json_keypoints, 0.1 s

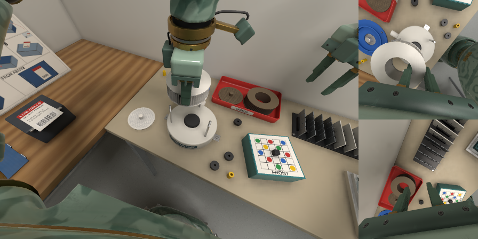R 585 -258 167, 1 1 -100, -84 -54 -1, 42. L 427 72 180, 1 1 -100, -99 -16 -1, 29. Base. Head 17 56. Camera 206 21 406, 54 17 -83, 30 -95 0
{"right": {"points": [584.1, -258.6, 286.6, 610.7, -241.0, 166.9, 558.7, -274.2, 166.3]}, "left": {"points": [425.9, 70.9, 300.2, 402.6, 68.0, 180.0, 450.6, 75.8, 180.4]}, "base": [0.0, 0.0, 0.000], "head": [0.302, 0.972]}

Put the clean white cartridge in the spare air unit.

{"right": {"points": [584.1, -258.5, 286.6, 610.8, -240.9, 166.9, 558.8, -274.0, 166.3]}, "left": {"points": [411.6, 49.4, 291.7, 391.2, 46.0, 171.5, 433.4, 52.8, 171.8]}, "base": [0.0, 0.1, 0.000]}
